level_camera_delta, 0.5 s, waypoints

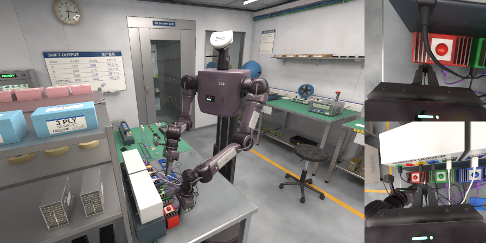R -87 583 760, -16 91 -39, -46 28 84, 12. L -24 757 653, -22 97 -11, -43 0 90, 12. Base. Camera 790, -1 36 93, 100 2 0

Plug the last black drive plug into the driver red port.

R497502497500500500488 L496500497500500502488 B501500499
